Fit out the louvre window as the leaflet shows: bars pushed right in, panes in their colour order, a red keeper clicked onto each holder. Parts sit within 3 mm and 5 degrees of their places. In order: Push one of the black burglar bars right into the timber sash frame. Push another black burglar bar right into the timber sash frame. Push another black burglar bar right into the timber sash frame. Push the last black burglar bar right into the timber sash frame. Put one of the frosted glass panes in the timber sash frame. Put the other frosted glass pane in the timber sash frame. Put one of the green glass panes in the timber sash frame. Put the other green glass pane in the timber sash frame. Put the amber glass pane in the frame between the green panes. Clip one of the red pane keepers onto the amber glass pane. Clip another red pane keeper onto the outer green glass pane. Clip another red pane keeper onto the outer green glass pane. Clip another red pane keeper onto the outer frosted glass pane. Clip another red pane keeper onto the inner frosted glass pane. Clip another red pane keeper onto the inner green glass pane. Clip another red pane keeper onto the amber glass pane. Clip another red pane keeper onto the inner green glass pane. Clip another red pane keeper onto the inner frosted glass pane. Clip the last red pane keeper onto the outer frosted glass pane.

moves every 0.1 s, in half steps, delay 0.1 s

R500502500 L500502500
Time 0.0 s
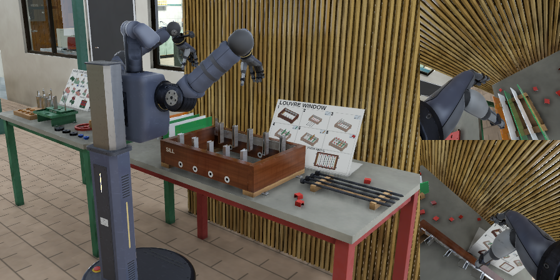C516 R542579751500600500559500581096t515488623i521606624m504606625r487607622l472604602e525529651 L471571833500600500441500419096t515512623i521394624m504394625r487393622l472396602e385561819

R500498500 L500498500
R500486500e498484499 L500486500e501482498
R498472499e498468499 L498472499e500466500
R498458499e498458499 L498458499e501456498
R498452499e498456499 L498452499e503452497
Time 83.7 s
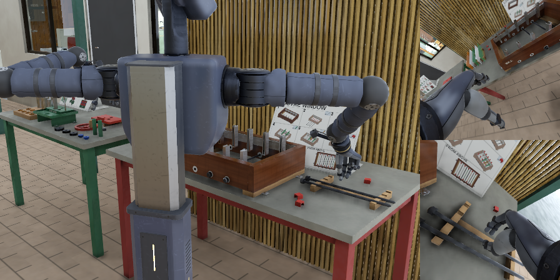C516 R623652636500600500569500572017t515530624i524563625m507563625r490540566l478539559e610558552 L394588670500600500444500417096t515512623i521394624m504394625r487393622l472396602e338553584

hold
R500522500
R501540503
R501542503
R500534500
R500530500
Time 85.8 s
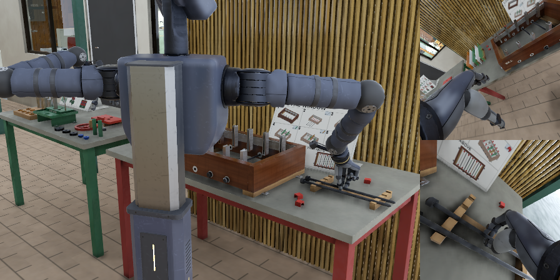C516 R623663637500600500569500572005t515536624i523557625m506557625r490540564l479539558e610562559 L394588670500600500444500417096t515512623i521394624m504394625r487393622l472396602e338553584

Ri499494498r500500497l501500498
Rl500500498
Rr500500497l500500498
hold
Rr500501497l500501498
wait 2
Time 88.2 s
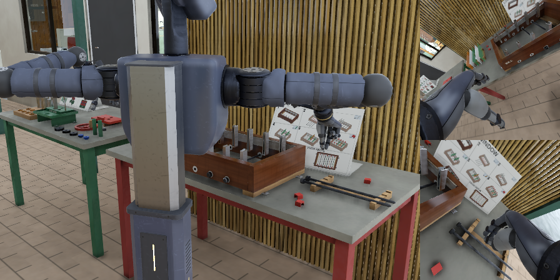C516 R601623642500600500555500583000t515541624i524552625m506551625r490540566l479539560e610555546 L394588670500600500444500417096t515512623i521394624m504394625r487393622l472396602e338553584

Rt500503499i500499500m500498499r500500497
R501504498500500500500r500500498l501500498
R515518496500504500500t500500499i500501500m500501500
R537540491500510500500t500495500i500506500m500507500r500500501l500500501
R559560486500514500500t499490500i501511501m500512500r500500502
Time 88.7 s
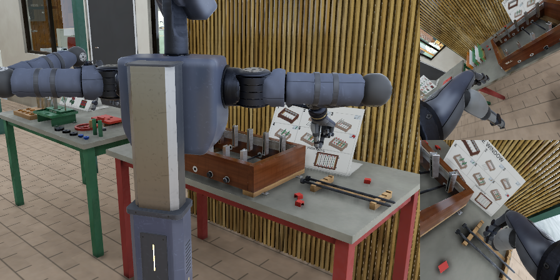C516 R599623642501600500554500584000t516542624i524552625m506550625r490540562l479539556e610555547 L394588670500600500444500417096t515512623i521394624m504394625r487393622l472396602e338553584

R571570484500516500500t499489501i500510500m500512500r500501503l500500502
R575576481500518500500r500500502l500500502
R575576481502518501500r500500502
R559576486500516500500l500500501
R540572490500510500500
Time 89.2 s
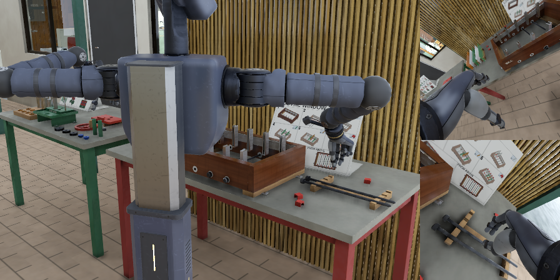C516 R617642638500600500566500575018t515531624i523563625m506563625r490540565l479539559e610558547 L394588670500600500444500417096t515512623i521394624m504394625r487393622l472396602e338553584

R520550496
R505522498
hold
hold
R500502500500502500500
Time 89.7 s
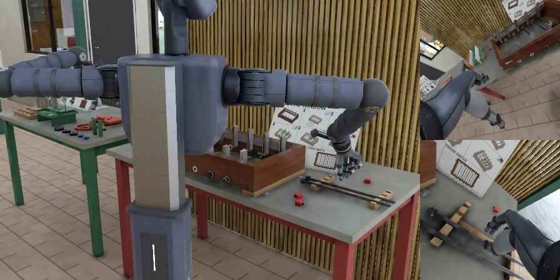C516 R623652637500600500569500572018t515530624i523563625m506564625r490540566l479539559e610560551 L394588670500600500444500417096t515512623i521394624m504394625r487393622l472396602e338553584

hold
R500502500
hold
hold
R500522500500498500500
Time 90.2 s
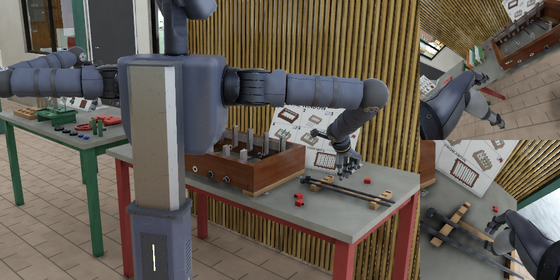C516 R623652637500600500570500572018t515530624i523563625m506564625r490540566l479539559e610560551 L394588670500600500444500417096t515512623i521394624m504394625r487393622l472396602e338553584

R501542498
R501544498
R498534499e501504518
R500530500501500498500
R499526502
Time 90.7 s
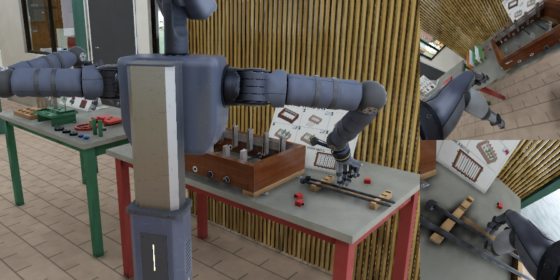C516 R623660636500600500569500572018t515530624i523563625m506564625r490540566l479539559e610562555 L394588670500600500444500417096t515512623i521394624m504394625r487393622l472396602e338553584

R500518500
hold
R500502500
Rt500505500i500496500m500497500
Rm500496500
Rt500505500i500495500m500496500
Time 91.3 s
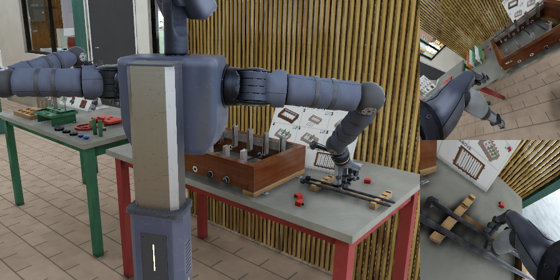C516 R623663636500600500569500572017t515531624i523562625m506563625r490540566l479539559e610563558 L394588670500600500444500417096t515512623i521394624m504394625r487393622l472396602e338552584

Rt500505500i500495500m500496500
Rt500505500i500495500m500496500
Rt500500499i500500499m500496501
Rt500504499i500498499m500499500
Rt501510497i499495498m499498498r500500498l500500499
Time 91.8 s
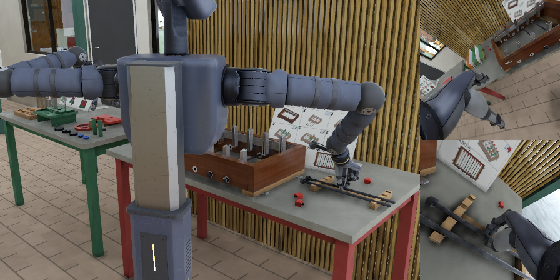C516 R623663636500600500569500572007t515536625i524558626m507558626r490540566l479539559e610563557 L394588670500600500444500417096t515512623i521394624m504394625r487393622l472396602e338552584

Rt502515495i499492498m499495496r500500497l501500497
Rt502516495m499494497
Rr500500497l501501497
Rt501514495i498492497r500500497l501500497
Rm500494497
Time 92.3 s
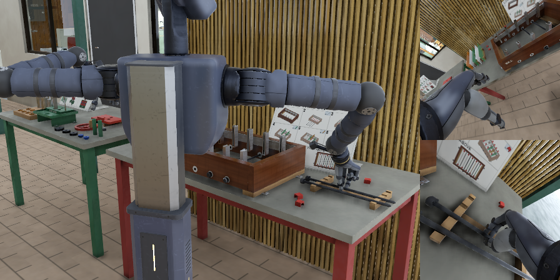C516 R623663636500600500569500572005t515537624i524557626m506558625r490540563l479539556e610563557 L394588670500600500444500417096t515512623i521394624m504394625r487393622l472396602e338552584

Rr500500497l500500498
hold
R500496500r500501497l500501498
R500466500
R499430502
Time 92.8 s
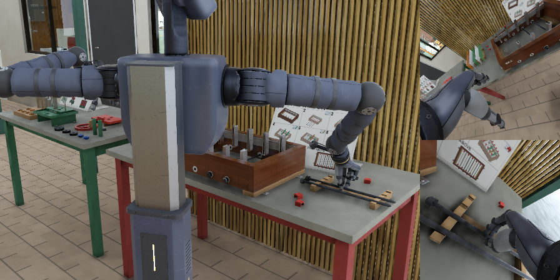C516 R623662636500600500569500572005t515537624i524557625m506557625r491540558l479540553e610563557 L394588670500600500444500417096t515512623i521394624m504394625r487393622l472396602e338552584

R496404500500498500500r499501499l500501499
R488394501
R473394505500494500500
R457404511500490500500r500501499l500501499
R438418515499484502500
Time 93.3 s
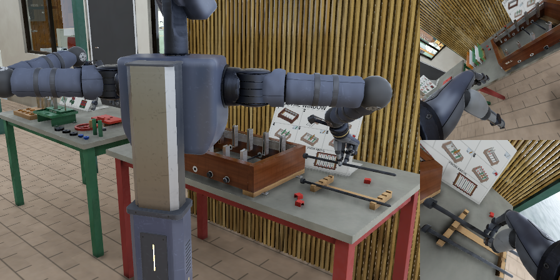C516 R619636637501600501567499575005t515537624i524557625m506558625r490541557l479541552e610557545 L394588670500600500444500417096t515512623i521394624m504394625r487393622l472396602e338552584

R420434520499480502500
R406454523500478500500
R398472526500476500500
R393486526498474499500e507492543 Le501500498
R393494526500474500500e506490553 Le501500498
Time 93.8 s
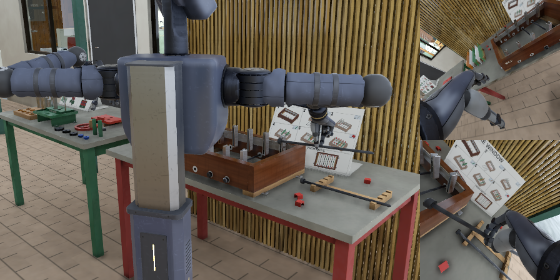C516 R598622642500600500553499585005t515537624i524557625m506558625r490542556l478542551e610556546 L394588670500600500444500417096t515512623i521394624m504394625r487393622l472396602e338552584

R393498526500474500500e506494560
R392498523499474502500e505498566
R391496521499474502500e497494569
R391496516500474500500e494492576
R390498513500474500500e494494576
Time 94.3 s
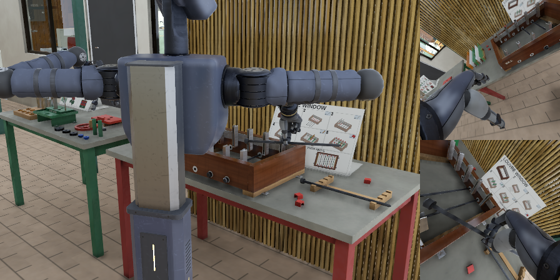C516 R566621649501600500528500596005t515537624i524557625m506558625r490542556l478542551e611554563 L394588670500600500444500417096t515512623i521394624m504394625r487393622l472396602e338553584

R390498509499474502500e488494578
R392498505501474503500e480496581
R391498503500474500500e477500584
R391498498500474500500e465502590
R389498493500476500500e460498592
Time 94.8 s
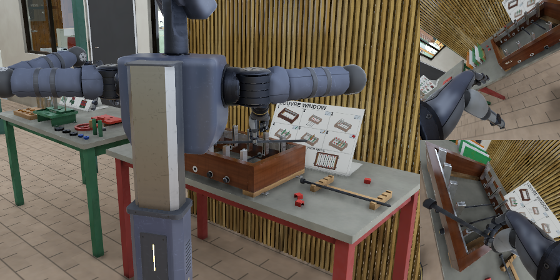C516 R536620651501600500504500600005t515537624i524557625m506558625r490542556l478542551e606554586 L394588670500600500444500417096t515512623i521394624m504394625r487393622l472396602e338553584

R390496491499476502500e455500589
R391498487499474502500e447500586
R393498484502476501500e439500584
R392498481502476501500e431504583
R393498479500476500500e424504579
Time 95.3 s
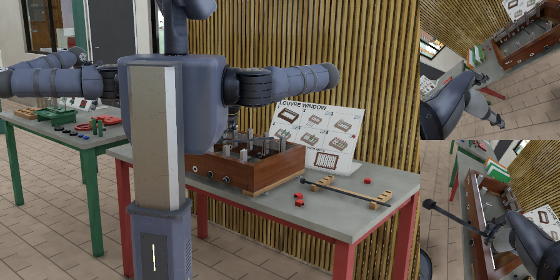C516 R507619647500600500481500598005t514537624i524557625m506558625r490542556l478542551e592555610 L394588670500600500444500417096t515512623i521394624m504394625r487393622l472396602e338553584

R393498479499476502500e418500572
R393496479499476502500e414502566
R393496479500476500500e408504561
R393498479500476500500e402502554
R396500481501476503500e407500543
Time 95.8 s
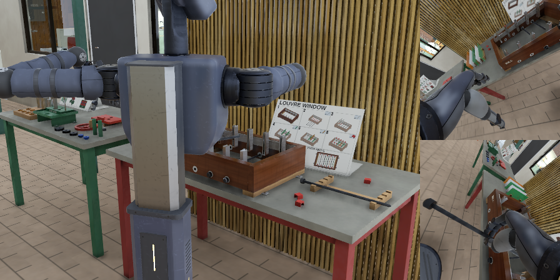C516 R477618642501600500460500591005t514537624i524557625m506558625r490542556l478542551e569557630 L394588670500600500444500417096t515512623i521394624m504394625r487393622l472396602e338553584

R417518484499480502500
R441532488500486500500
R472526494
hold
hold
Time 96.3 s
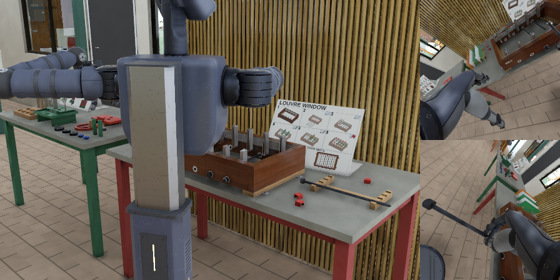C516 R461623638501600500448500585005t514537624i524557625m506558625r490542556l478542551e551561637 L394588670500600500444500417096t515512623i521394624m504394625r487393622l472396602e338553584

hold
B500500501
B503500510
B507500527
B512500546
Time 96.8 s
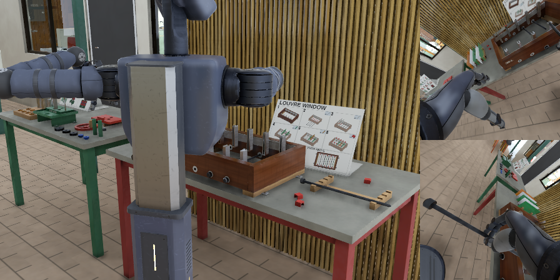C516 R460623639500600500447500585005t514537624i524557625m506558625r490542556l478542551e551561638 L392587669500600500445500416096t515512623i521394624m504394625r487393622l472396602e338553583

R497502501 L497504501 B515501558
L496504500 B517501563
B516501559
B513501549
B508500533
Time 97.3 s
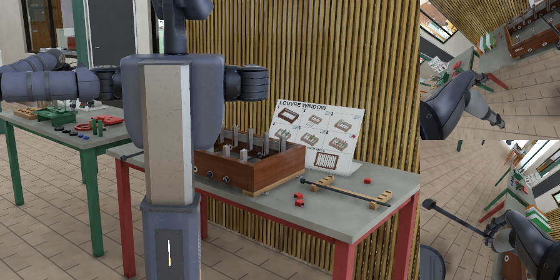C516 R445623643500600500431500572005t514537624i524557625m506558625r490542556l478542551e535561660 L372588659500600500463500407096t515512623i521394624m504394625r487393622l472396602e337553565

B503500514
L504500500
R503500499
hold
hold
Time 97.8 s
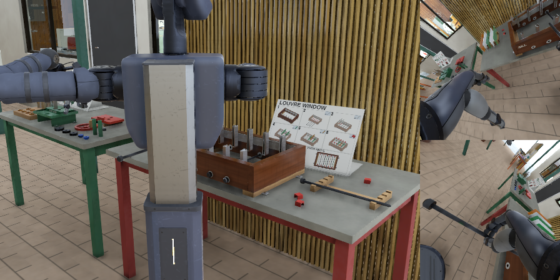C516 R442623643500600500428500569005t514537624i524557625m506558625r490542556l478542551e530561666 L369588656500600500467500406096t515512623i521394624m504394625r487393622l472396602e338553559

hold
Rt503514495i498492497r500501500
hold
hold
hold
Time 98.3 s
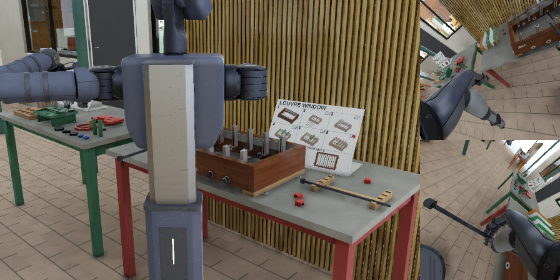C516 R442623643500600500428500569005t515537624i523557625m506558625r490543556l478542551e530561666 L369588656500600500467500406096t515512623i521394624m504394625r487393622l472396602e338553559

R500534500
R501570498
R501590498e499554493
R502596501e498554490
R500598500
